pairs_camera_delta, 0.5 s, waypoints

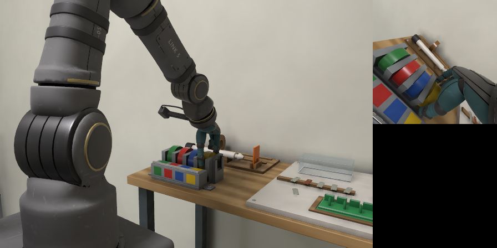R 55 87 850, -1 98 20, 56 -16 81, 40, tips 12 4 104, 12 75 106, 5 38 53. Base. Camera 301, 0 -98 -20

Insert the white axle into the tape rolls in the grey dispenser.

position x=+1 y=-27 z=-1 grip=+4 thumb thumb_x=+1 thumb_y=-4 thumb_z=+0 index index_x=+1 index_y=+3 index_z=+0 middle middle_x=+0 middle_y=-1 middle_z=+9 | base forward=+0 left=+0 turn_left=+0.0
